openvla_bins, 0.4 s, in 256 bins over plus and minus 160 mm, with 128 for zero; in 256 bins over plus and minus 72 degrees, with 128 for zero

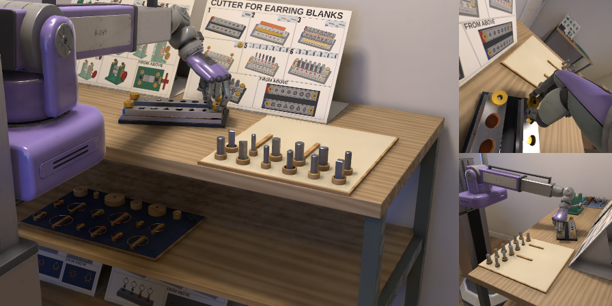R -32 -121 1861, 1 93 36, 85 18 -49, 17, tips 15 31 122, 24 63 123, 5 62 122, -8 28 64, -17 31 57. Base. Camera 626, 1 -93 -37

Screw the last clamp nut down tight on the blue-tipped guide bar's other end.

128 128 128 127 185 150 5 128 128 128 128 129 128 128 128 128 128 128 128 128 128 128 128 128 128
